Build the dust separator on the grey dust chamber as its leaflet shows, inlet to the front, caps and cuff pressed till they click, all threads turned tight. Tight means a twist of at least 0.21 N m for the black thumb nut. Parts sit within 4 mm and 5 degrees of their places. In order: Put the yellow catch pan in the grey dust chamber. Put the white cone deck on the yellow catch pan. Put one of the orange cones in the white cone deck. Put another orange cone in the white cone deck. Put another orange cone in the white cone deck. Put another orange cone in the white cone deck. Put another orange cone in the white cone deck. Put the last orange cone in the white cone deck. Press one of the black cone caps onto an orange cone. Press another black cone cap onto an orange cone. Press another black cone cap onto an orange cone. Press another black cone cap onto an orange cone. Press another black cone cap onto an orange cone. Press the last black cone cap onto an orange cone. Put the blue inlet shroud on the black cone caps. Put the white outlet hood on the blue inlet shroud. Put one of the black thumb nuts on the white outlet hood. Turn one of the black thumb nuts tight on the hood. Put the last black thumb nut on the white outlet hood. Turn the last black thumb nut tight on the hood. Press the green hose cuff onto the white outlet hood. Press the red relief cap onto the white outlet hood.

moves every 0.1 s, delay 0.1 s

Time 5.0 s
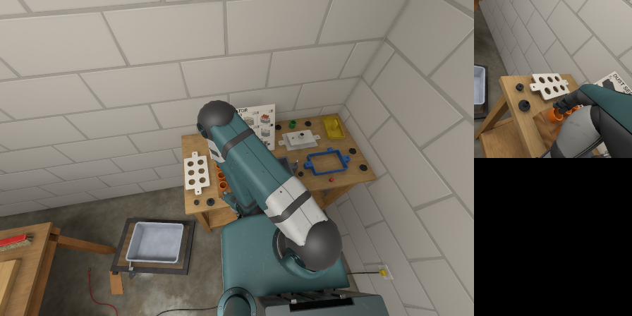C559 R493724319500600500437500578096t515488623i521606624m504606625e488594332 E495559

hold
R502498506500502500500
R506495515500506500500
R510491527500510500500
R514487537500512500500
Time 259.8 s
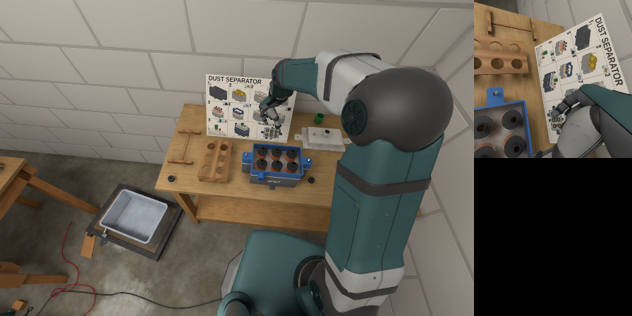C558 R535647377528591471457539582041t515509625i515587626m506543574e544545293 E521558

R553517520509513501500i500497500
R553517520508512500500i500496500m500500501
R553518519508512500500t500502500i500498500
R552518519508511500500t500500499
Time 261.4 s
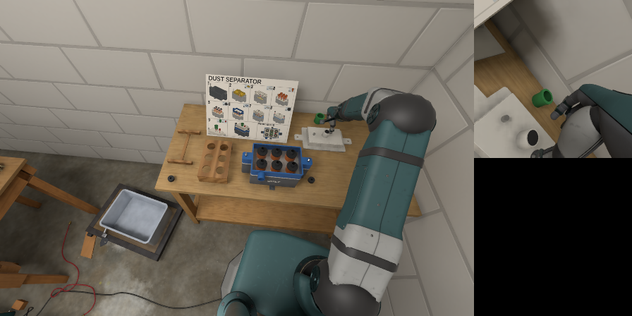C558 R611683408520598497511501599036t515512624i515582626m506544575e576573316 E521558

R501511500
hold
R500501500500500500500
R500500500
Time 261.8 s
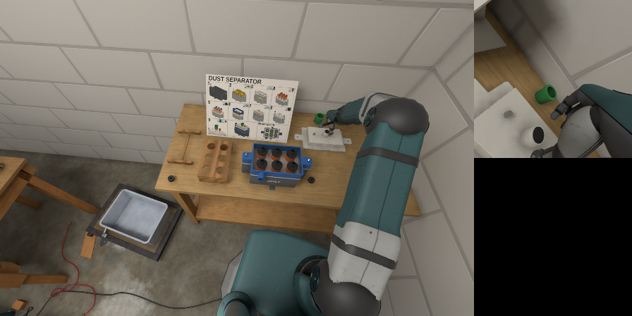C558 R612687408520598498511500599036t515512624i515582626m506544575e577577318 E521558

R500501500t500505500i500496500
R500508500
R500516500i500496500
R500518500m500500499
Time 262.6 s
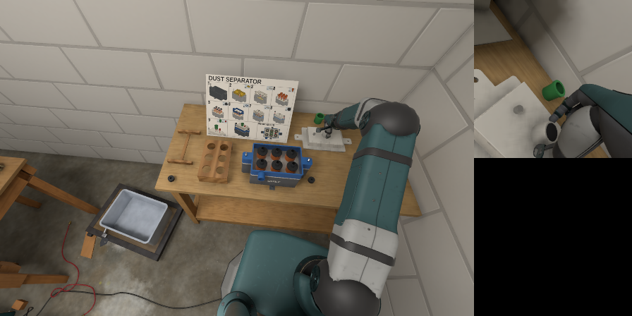C558 R612695408520598497511501599024t515519624i515574625m506544573e578582320 E521558

Rt500503500i500495500
Rt500503500i500496500
Ri500496500
Rt500504500i500495500
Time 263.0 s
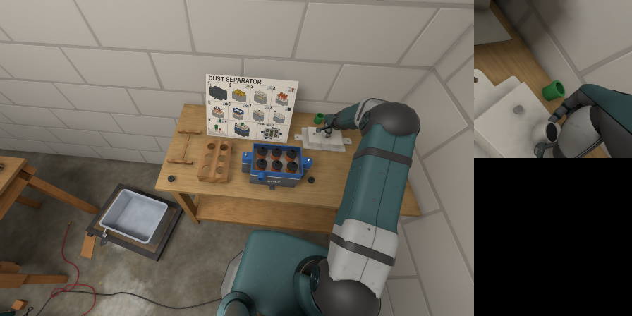C558 R612695408520598497511500599019t515522624i515569625m506543574e578582320 E521558

Rt500499500i500496500
Ri500495500
Rt500503500i500497499
Rt501509499i501492498m500500498
Rt501515497i502487496m500500497
hold
R500499500t501515497i502485496m500500497
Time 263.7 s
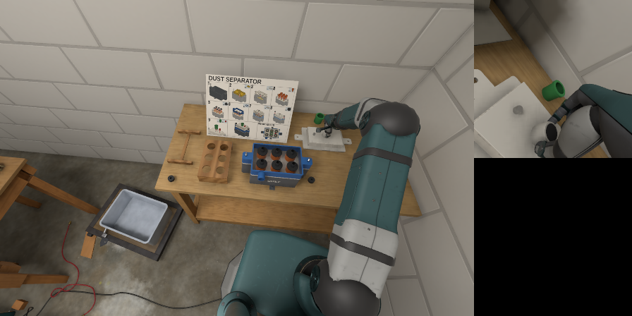C558 R612695408520598497511500599016t515524624i516566625m506544573e578582320 E521558

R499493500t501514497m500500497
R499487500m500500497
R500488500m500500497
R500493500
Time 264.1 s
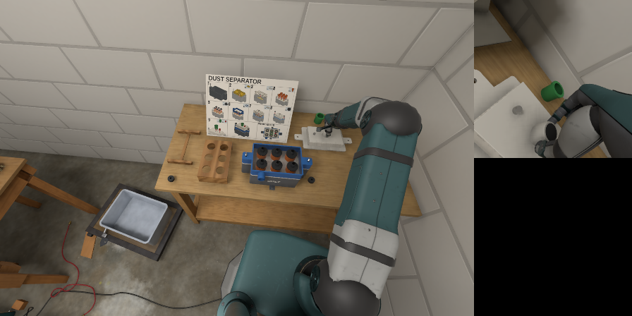C558 R611693408520598497511500599015t515524624i516566625m506544569e578581319 E521558

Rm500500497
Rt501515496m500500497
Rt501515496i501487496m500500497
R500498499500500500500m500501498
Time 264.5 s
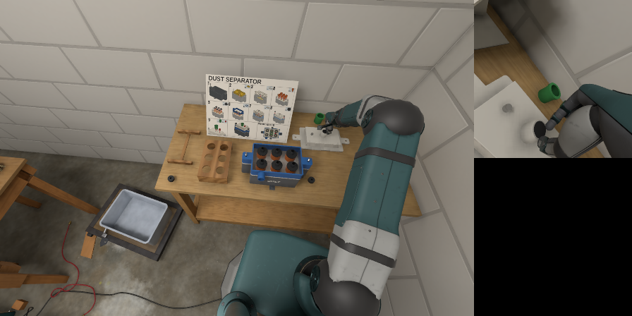C558 R611691408520598498511500599001t516534622i517556623m507544565e578580319 E521558

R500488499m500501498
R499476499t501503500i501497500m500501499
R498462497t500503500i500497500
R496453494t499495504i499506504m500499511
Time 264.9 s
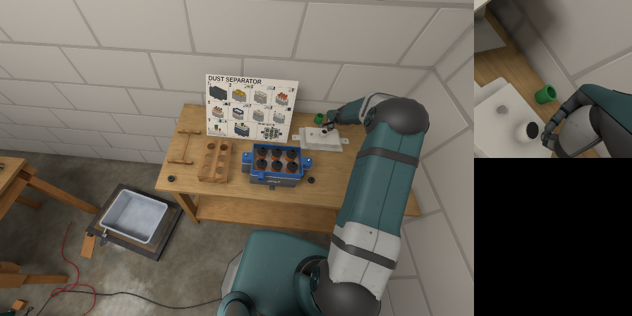C558 R611686408520598498511500599000t516539621i517552622m507545563e577576317 E521558

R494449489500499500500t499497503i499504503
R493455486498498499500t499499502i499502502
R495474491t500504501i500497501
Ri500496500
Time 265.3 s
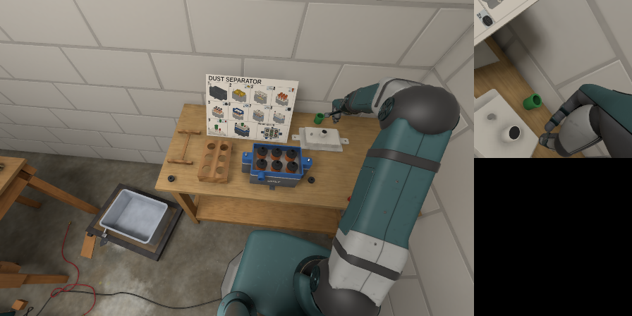C558 R609666404521598498509500600000t515536624i516556625m507543573e574563309 E521558

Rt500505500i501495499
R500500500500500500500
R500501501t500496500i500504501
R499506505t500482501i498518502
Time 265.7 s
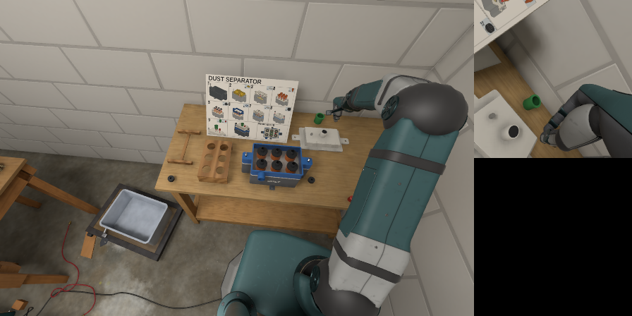C558 R609664403521598497509501600000t515540625i517553625m507544574e573561308 E521558

R499522509500501501500t500473500i498526500
R499537510501501501500t500475500i499525499
R499544509t500485499
R500541508
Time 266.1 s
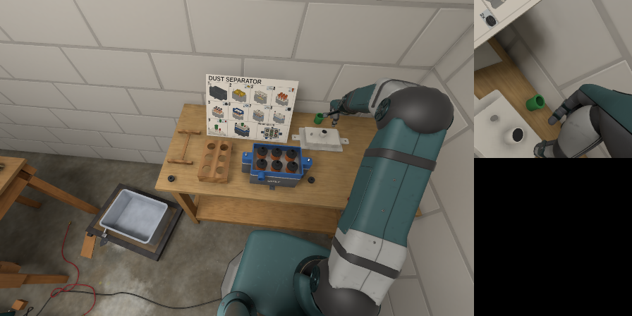C558 R608673406520598497509501600027t515518625i515575626m507544574e574567312 E521558

R500532504
R499523501
R499512500
hold
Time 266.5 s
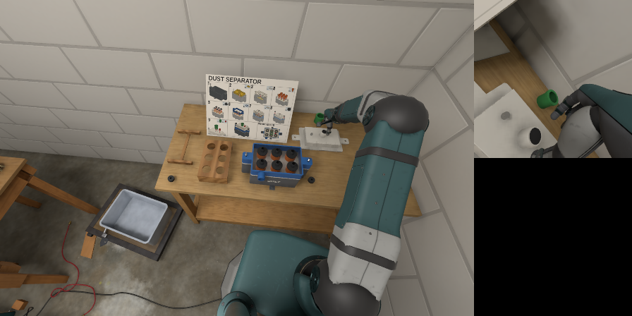C558 R608687408520598498509501600036t515512625i515582626m507544574e576576318 E521558

hold
hold
hold
R500507500500501500500t500506500i500496500
R500515499
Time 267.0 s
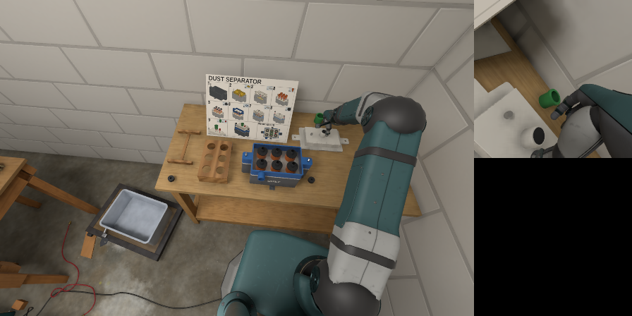C558 R608688408520598498509500600036t515512625i515582626m507544574e576577318 E521558

R500518499t500505500i500495500
R500514499500500500500i500498500
R500507500t501507499i501493499m500500499
R500503500t500502499i500496499m499500500
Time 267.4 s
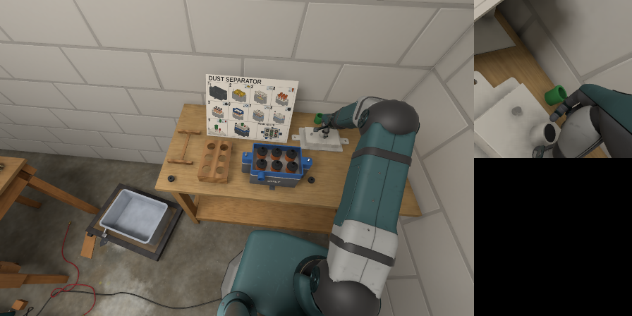C558 R608694408519598498510500600028t515517625i515578626m507544574e577581320 E521558

Rt500499500i500499500m500500501
Rm500500501
Rt500503500i500497500
hold
Rt500505500i500495500
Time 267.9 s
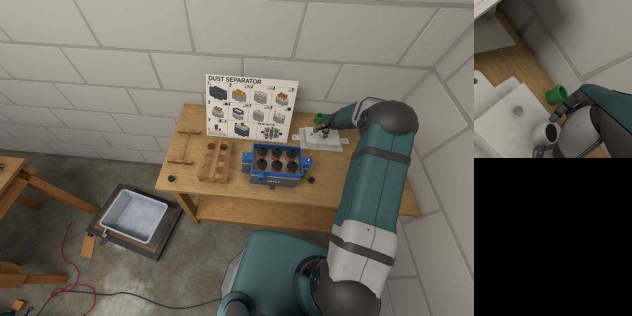C558 R608695408519598498510500600026t515518624i515575625m506544574e577581320 E521558

Rt500504500i500496500
Rt500504500i500496500
Rt500499500i500496500
Ri500496500
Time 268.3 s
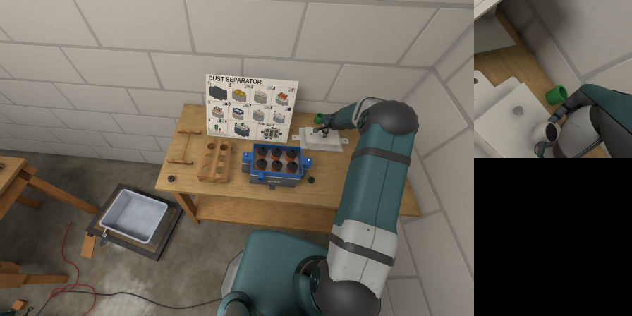C558 R608694408519598498510500600018t515523624i516569625m506544574e577581320 E521558

Rt500501500i499500500
Rt500507499i500496499m500500499
Rt501513497i501491497m500500497
Rt501515496i502487496
Rt501514497m500500497
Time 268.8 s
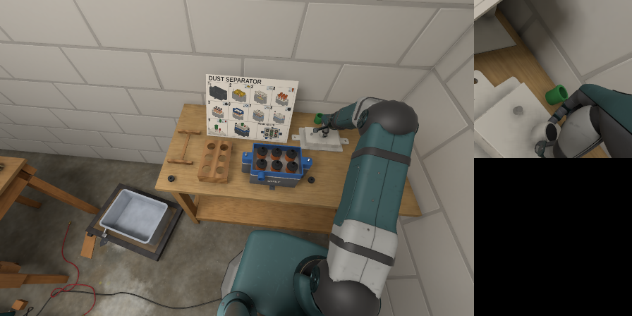C558 R608695408519598498510500600016t515524624i515567625m506544573e577581320 E521558

R500496500t501514497i502487497m500500497
R500489500m500500497
R500487500m500500497
R500491500m500500497
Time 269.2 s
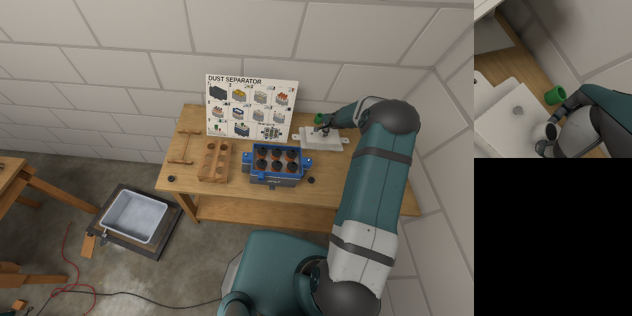C558 R608692408519598498510500600015t516525624i516567625m507544569e576580319 E521558

R500495500
Rm500500497
hold
Rm500500497
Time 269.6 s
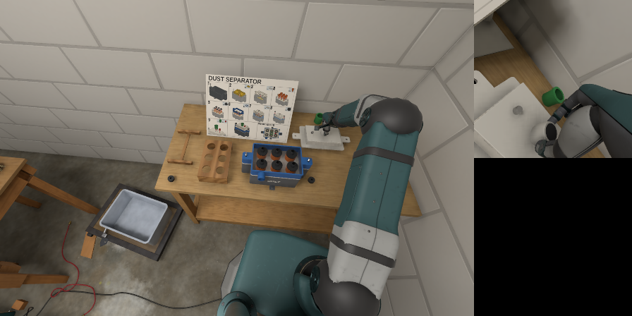C558 R608691408519598498510500600015t516525624i516567625m507544566e576579319 E521558

hold
hold
R501498500m500501499
hold
hold
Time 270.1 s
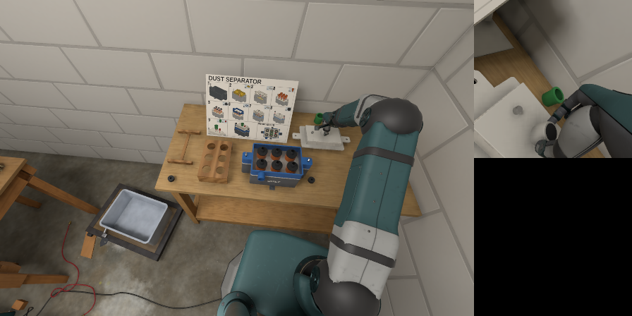C558 R608691408519598498510500600015t516525624i516567625m507544563e576579319 E521558

hold
R499488499
R499475498
R498460497
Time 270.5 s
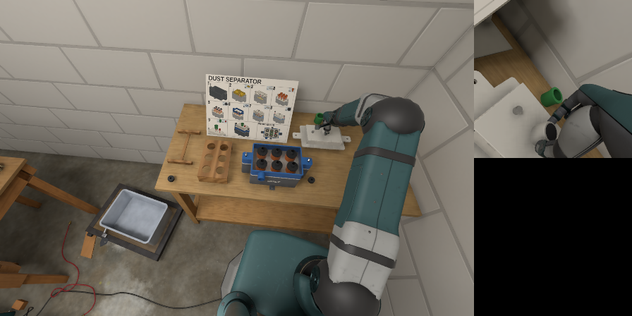C558 R608688408519598498510500600016t516525624i516567625m507545563e576578318 E521558

R497451496
R496444494
R494444491499499500500
R491451489496496499500
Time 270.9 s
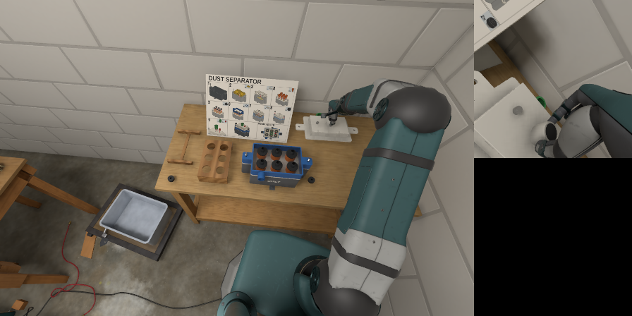C558 R607668406519598498510500600016t516525624i516567625m507545563e573566312 E521558

R490461488493493498500
R490471489489490497500
R491478491487487497500
R490483491486486497500
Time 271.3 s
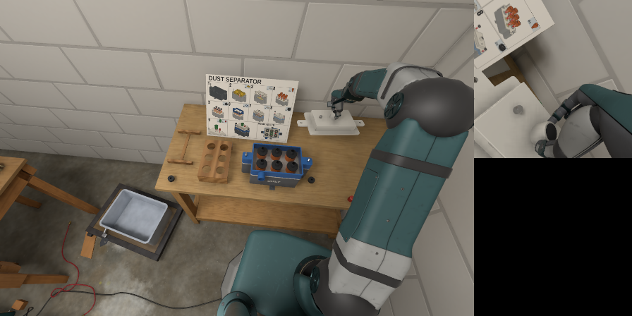C558 R603653401523597490499511599016t516525624i516567625m507545563e570557304 E521558

R490485490486485497500
R489487488486485498500
R489488487487485498500
R488491486487485499500
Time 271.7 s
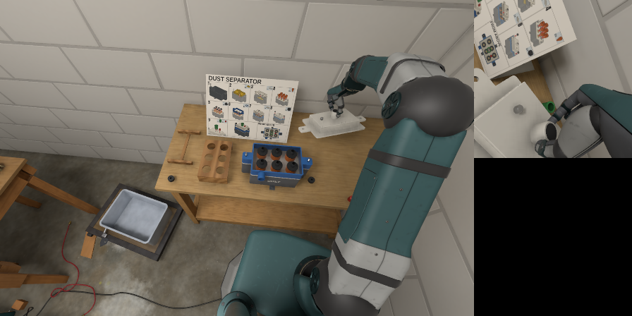C558 R599648396531592477479530593016t516525624i516567625m507545563e568556304 E521558

R487492485487485499500
R487494485487484499500
R487495484487484500500
R487496483488484500500
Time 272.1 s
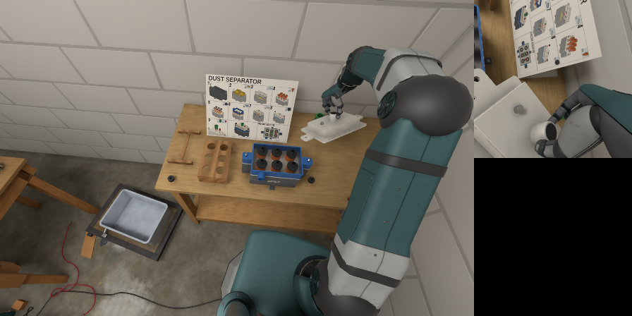C558 R594645389539587469460546579015t516525624i516567625m507545563e566556304 E521558

R487496484488484501500
R487496483488484501500
R487497483488485502500
R486496483488484502500
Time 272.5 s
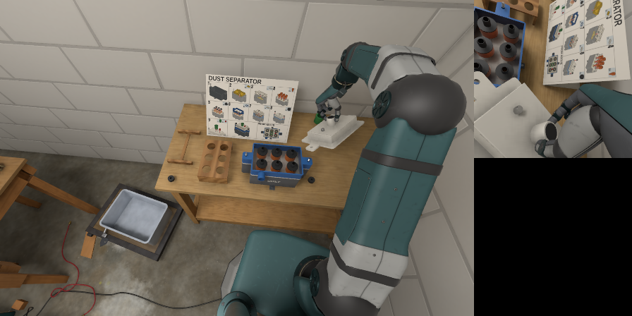C558 R589643382545582465443557559015t516525624i516567625m507545563e564555304 E521558

R486496483488484503500
R487496483488484503500
R487496483488484503500
R487496483489484504500
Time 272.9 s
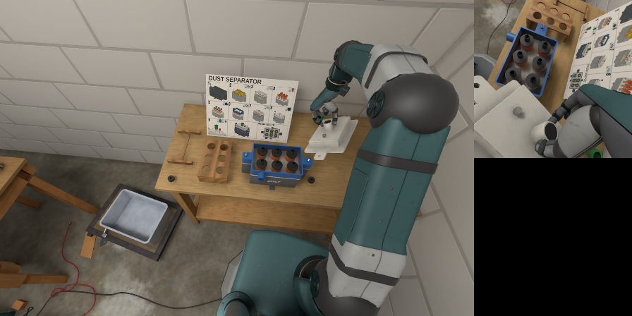C558 R583642375551578463429562534015t516525624i516567625m507545563e562555305 E521558

R487496483489485504500
R487496483489485505500
R487496484489485505500
R491497490493491503500
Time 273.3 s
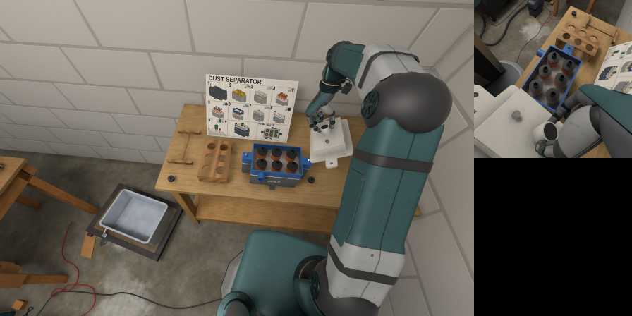C558 R578640368555576464421561507015t515526624i516567625m507545563e560555305 E521558

hold
hold
R500499500
R498498498499499500500
